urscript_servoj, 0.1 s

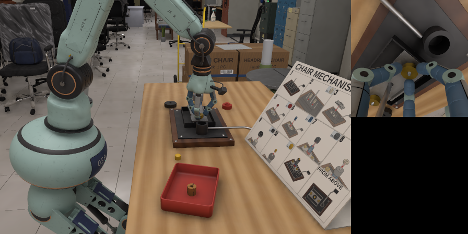R joints -4 10 114 9 47 154, 394 59 913, -3 13 -99, -92 -40 -2, 25, tips 0 -22 147, 18 11 147, -17 9 147. Torso joints 194. Base. Camera 454 -907 1304, -14 91 -39, 99 15 0
servoj([-0.0674, 0.1716, 1.9884, 0.1567, 0.8264, 2.6882])
rq_move(210)
set_thumb([0.000, -0.022, 0.147])
set_index([0.018, 0.011, 0.147])
set_middle([-0.017, 0.009, 0.147])
set_torso([0.194])
set_base([0.000, 0.000, 0.0000])

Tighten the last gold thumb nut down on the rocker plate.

servoj([-0.0472, 0.1713, 1.9856, 0.2037, 0.8351, 2.1515])
rq_move(192)
set_thumb([0.000, -0.028, 0.147])
set_index([0.023, 0.013, 0.146])
set_middle([-0.023, 0.013, 0.147])
set_base([0.000, 0.000, -0.0001])
